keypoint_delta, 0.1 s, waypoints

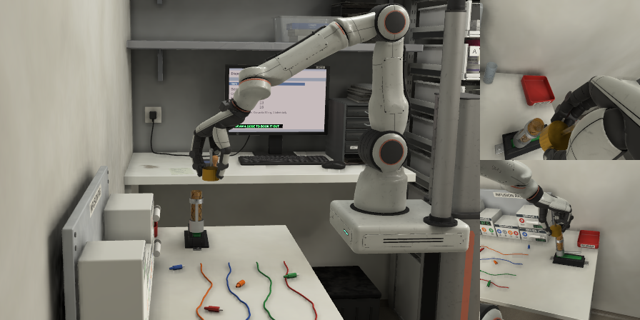R -78 357 1751, -1 100 0, -79 -1 62, 40, tips 21 36 176, 34 97 178, 9 97 177, -14 61 80, -31 59 72. Camera 1460, 0 18 98, 100 -1 0

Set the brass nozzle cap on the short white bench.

R541502504487500502519501496t504539487i497480495m499482494r500500500l501499502
